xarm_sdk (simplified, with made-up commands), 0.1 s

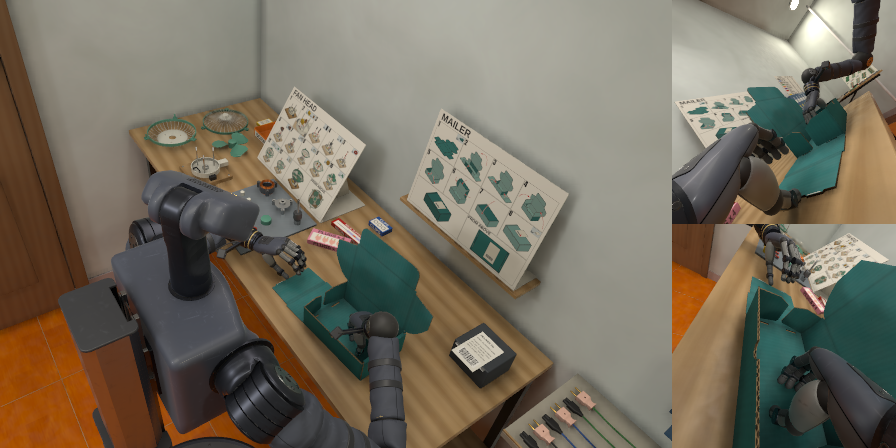R 461 -23 17, 0 -1 -100, 40 92 -1, 30, tips 14 22 124, 21 67 124, 4 68 124, -13 70 121, -28 73 109. L 440 262 39, 33 -68 -65, -28 59 -76, 50, tips 13 -13 124, 21 -78 125, 4 -78 125, -13 -78 122, -27 -80 109. Base. Camera -190 -646 1211, 49 57 -66, 81 -58 9
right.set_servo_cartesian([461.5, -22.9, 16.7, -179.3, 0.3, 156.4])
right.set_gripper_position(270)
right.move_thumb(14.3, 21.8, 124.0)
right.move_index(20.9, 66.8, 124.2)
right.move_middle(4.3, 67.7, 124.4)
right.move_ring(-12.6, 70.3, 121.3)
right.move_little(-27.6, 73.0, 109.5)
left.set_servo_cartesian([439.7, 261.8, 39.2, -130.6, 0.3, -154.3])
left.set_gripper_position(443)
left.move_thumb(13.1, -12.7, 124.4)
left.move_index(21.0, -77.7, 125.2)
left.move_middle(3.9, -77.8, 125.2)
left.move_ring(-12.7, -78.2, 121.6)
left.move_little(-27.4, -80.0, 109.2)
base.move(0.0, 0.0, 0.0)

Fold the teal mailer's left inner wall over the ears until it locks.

right.set_servo_cartesian([460.5, -25.8, -3.4, -178.8, -0.1, 156.5])
right.set_gripper_position(135)
right.move_thumb(15.4, 32.0, 122.7)
right.move_index(21.0, 65.0, 124.4)
right.move_middle(4.4, 67.8, 124.3)
right.move_ring(-12.6, 69.5, 121.3)
left.set_servo_cartesian([443.3, 254.3, 51.4, -133.7, 0.2, -154.3])
left.set_gripper_position(334)
left.move_thumb(16.1, -16.7, 124.4)
left.move_index(21.0, -77.2, 125.6)
left.move_middle(4.0, -77.2, 125.2)
left.move_ring(-12.7, -78.0, 121.6)
left.move_little(-27.3, -80.6, 109.2)
base.move(0.1, 0.0, 0.0)
